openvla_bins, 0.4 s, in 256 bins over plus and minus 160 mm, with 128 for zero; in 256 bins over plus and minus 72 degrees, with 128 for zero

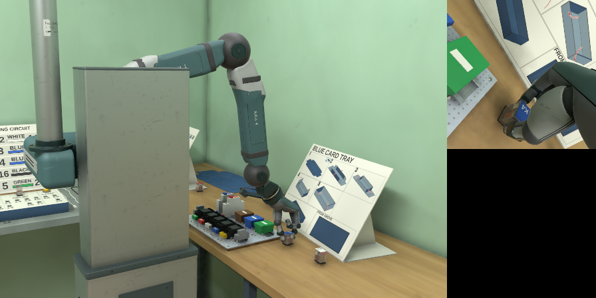R 199 268 1407, 8 100 4, 83 -9 54, 13, tips 15 27 125, 15 67 125, 6 44 71. Base. Camera 556, 2 -98 -19

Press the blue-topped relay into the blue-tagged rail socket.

115 116 120 133 138 139 0 129 143 123 131 113 123 128 128 126 128 128 128
